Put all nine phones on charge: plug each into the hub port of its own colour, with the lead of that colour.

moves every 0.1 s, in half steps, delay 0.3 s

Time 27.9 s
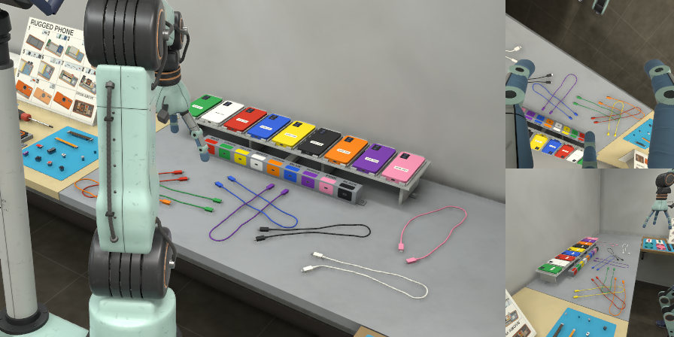C532 R458671549500600501413500549142t500418647i571541647m429541647e456580466

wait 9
R501502499t500501500i499500500m501500500
R516506494500496500500t500512500i490494500m510494500
R535514484500492500500
R562524473500484500500t500510499i491495499m509495499
R584534464500478500500t500507499i491495499m509495499
R592538458500474500500t500506500i490495500m510495500
R597540457500468500500t500505500i490494500m510494500
R597540457499466499500t500506500i489494500m511494500
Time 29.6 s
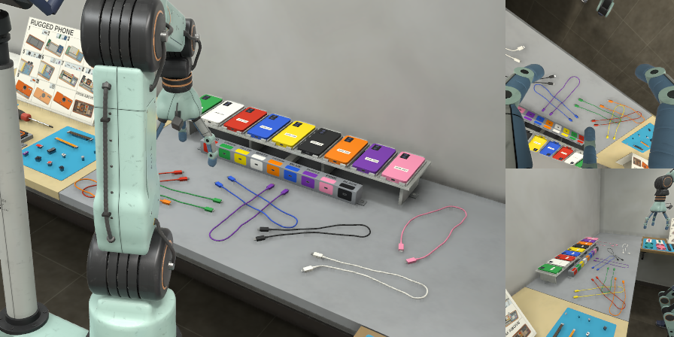C532 R464674547500600501410500544126t500429647i561535647m439535647e456580465

R595540459500466497500t500507500i490494500m510494500
R592538461500468497500t500508500i490494500m510494500
R585534462499470499500t500508500i490494496m510494496
R560524474499476499500t500509500i490494492m510494492
R537516485500484497500t500509500i488493487m512493487
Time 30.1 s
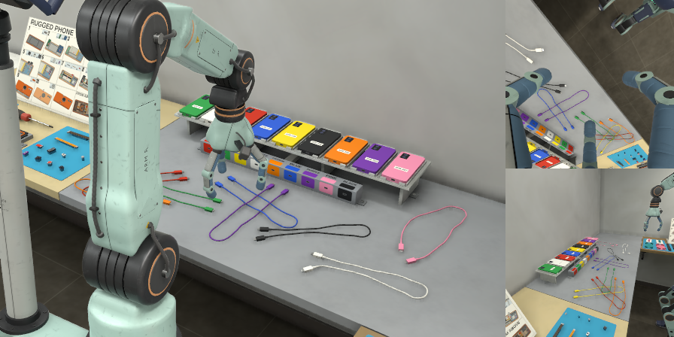C532 R492685534499600501401499515094t500440646i545526647m455526647e456580467

R517508492t500510499i489494490m511494490
Rt500512493i490494494m510494494
Rt500512490i491495498m509495498
Rt500512488i489493499m511493499
Rt500511492i493496499m507496499
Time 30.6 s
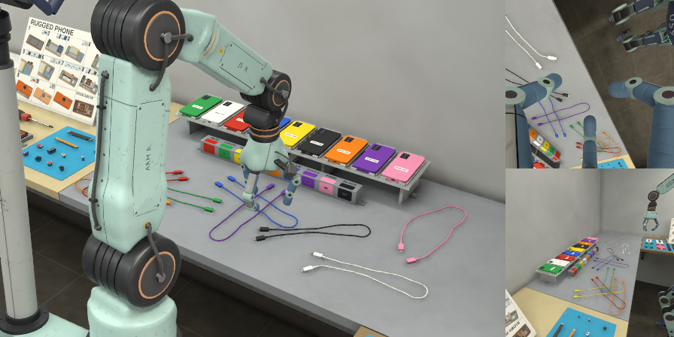C532 R506691528500600500400500496059t500454646i528516635m472516635e460581472

Rt500508496i495497500m505497500
Rt500506499i497498500m503498500
Rt500505500
Rt500505500
Rt500507500 B503503500
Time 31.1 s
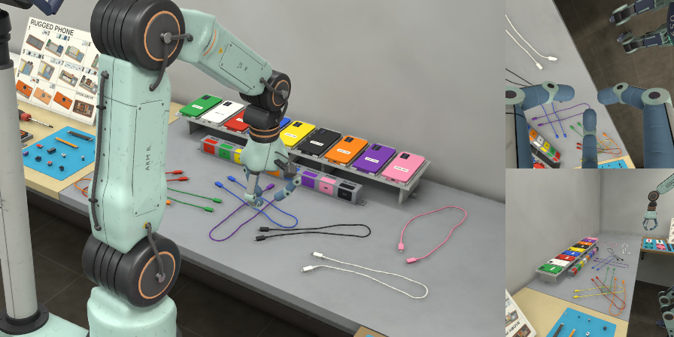C532 R506691528500600500400500496028t500472633i516509633m484509633e460581472

Rt500506500 B509508500
Rt500505500 B515514500
Rt500501498i497498498m503498498 B520519500
Rt500500499i499500500m501500500 B526523500
Rt500501500 B530528500
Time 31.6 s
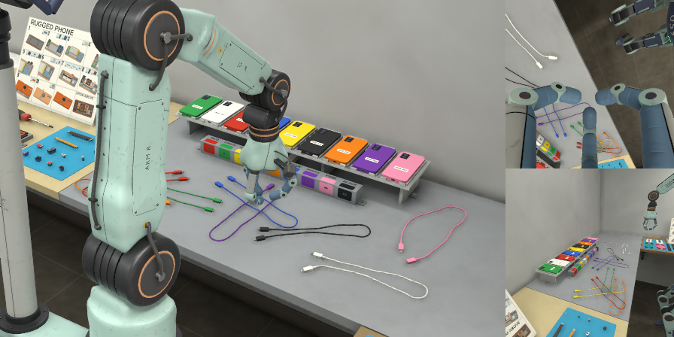C532 R506691529500600500400500496019t500480633i514508633m486508633e459581474

Ri501501501m499501501 B533531499
B536533499
B538534500
B538535500
B537535500
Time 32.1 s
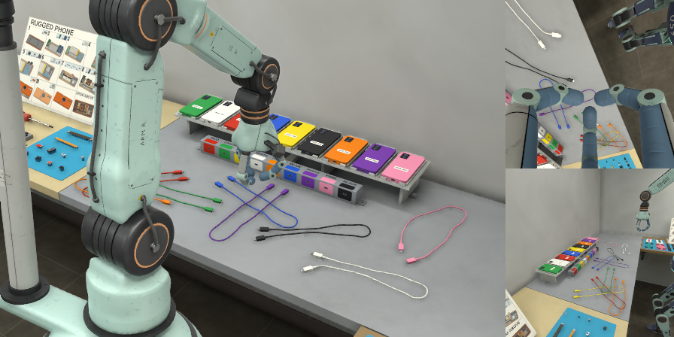C532 R501691549500600500400500497015t500483632i513508633m487508632e455581493

B536534500
B534531500
B531528500
B527525500
B522520499
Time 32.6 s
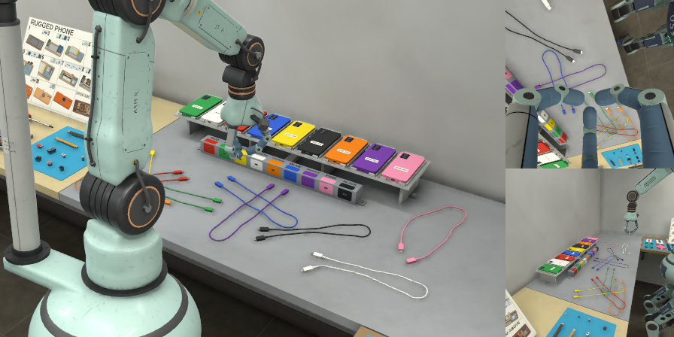C532 R494691577500600500400500497016t500484632i514508633m486508633e448581521

B517515499
B511510500
B505505500
hold
hold
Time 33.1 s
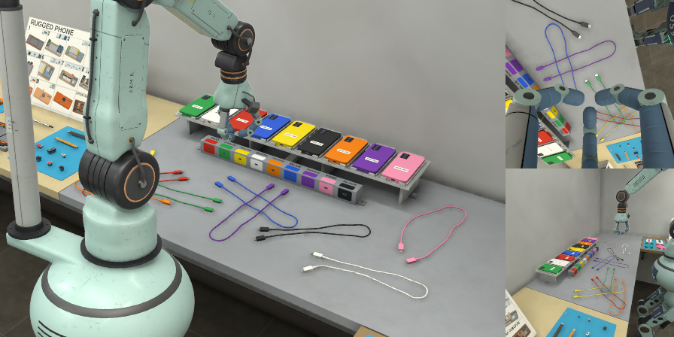C532 R490692596500600500400500497016t500484632i514508633m486508633e444581539

hold
hold
R507516499
R516534494
R527558488
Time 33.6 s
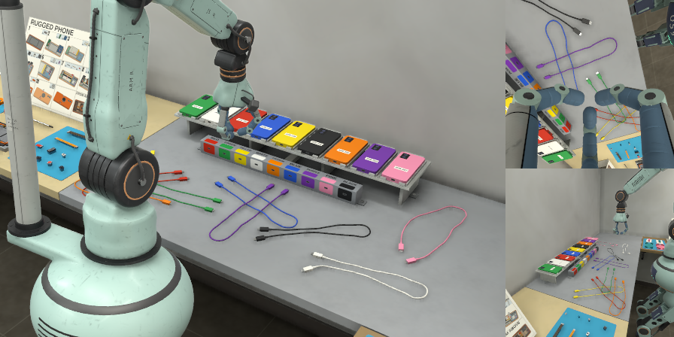C532 R490691597500600500400500497016t500484632i514508633m486508633e443581541

R536582486
R540592485
R542592483
R540592482
R540590482
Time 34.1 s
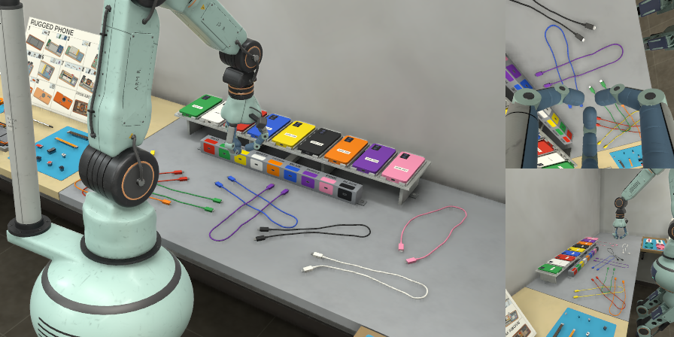C532 R494701595500600500400500497016t500484632i514508633m486508633e450584548

R537584485
R533578486
R526556490
R516534494
R506514497
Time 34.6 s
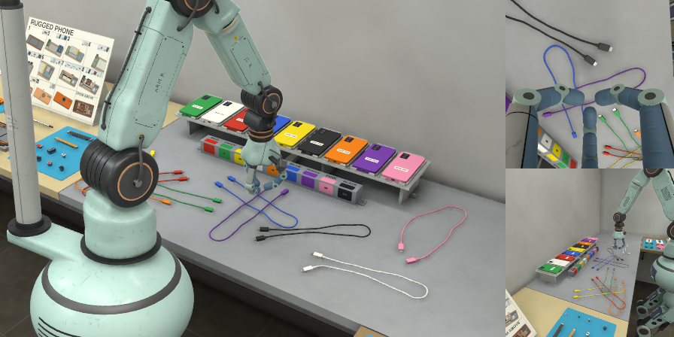C532 R507729591499600500400499497016t500484632i514508633m486508633e469594562

R500504500
hold
R500500500
R501500499
R506506492500498500500
